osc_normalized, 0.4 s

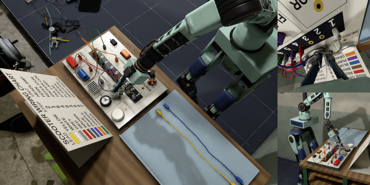R 615 -124 59, 67 -6 -74, 9 100 0, 14. Base. Camera 729 269 945, -21 -35 -91, -87 50 1

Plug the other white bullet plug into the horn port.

[-0.003, 0.006, -0.005, 0.000, 0.000, 0.000, 1.00, 0.000, 0.000, 0.000]
